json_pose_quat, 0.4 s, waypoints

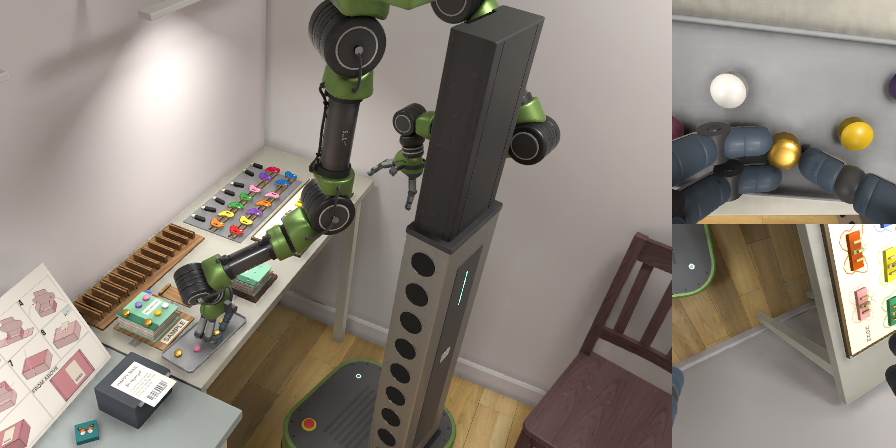R 189 -221 189, 41 0 -91, 91 0 41, 126, tips 0 -75 146, 12 74 147, -12 74 147. L 258 405 5, 0 -1 -100, 14 -99 1, 11, tips 0 17 129, 12 -15 131, -12 -8 130. Base. Camera -586 1140 1179, 47 -66 -59, -78 -62 8
{"right": {"position": [0.189, -0.221, 0.189], "rotation": [0.148, 0.692, 0.692, 0.146], "gripper": 0.126, "thumb": [0.000, -0.075, 0.146], "index": [0.012, 0.074, 0.147], "middle": [-0.012, 0.074, 0.147]}, "left": {"position": [0.258, 0.405, 0.005], "rotation": [0.003, 0.998, 0.068, -0.001], "gripper": 0.011, "thumb": [0.000, 0.017, 0.129], "index": [0.012, -0.015, 0.131], "middle": [-0.012, -0.008, 0.130]}, "base": [0.000, 0.000, 0.000]}

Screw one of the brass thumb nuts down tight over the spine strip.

{"right": {"position": [0.190, -0.221, 0.189]}, "left": {"rotation": [0.002, 0.998, 0.068, -0.001], "gripper": 0.000, "thumb": [0.000, 0.013, 0.127], "index": [0.012, -0.012, 0.130]}}
